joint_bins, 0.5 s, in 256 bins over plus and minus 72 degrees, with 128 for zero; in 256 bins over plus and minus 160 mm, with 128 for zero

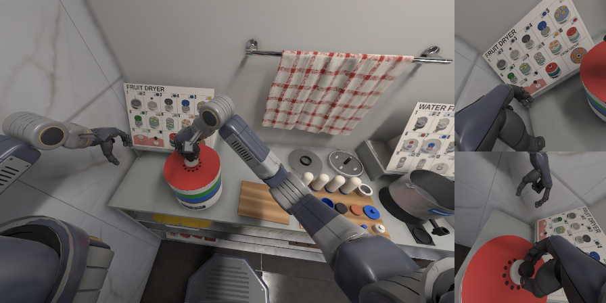R joints -16 57 -36 80 43 -89 -8, 444 172 1065, 0 0 -100, 33 94 0, 27, tips 15 26 124, 24 68 126, 6 68 125, -10 41 57, -21 40 52. L joints 97 85 -83 110 77 -62 18, 428 414 1073, 0 0 -100, -100 -7 0, 69, tips 15 -5 124, 24 -88 125, 6 -89 125, -10 -40 66, -21 -39 59. Torso joints 644. Base. Head 5 50. Camera 109 10 1501, 64 6 -77, 9 -100 0

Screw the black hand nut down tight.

107 129 123 130 66 101 225 31 128 128 128 128 128 128 128 128 128 128 130 127 127 129 127 128 128 128 128 128 128 128 182 128 128 128 128 128 128 128 128 128 128 128 128 128 128 128 128 128 128 128 128 128
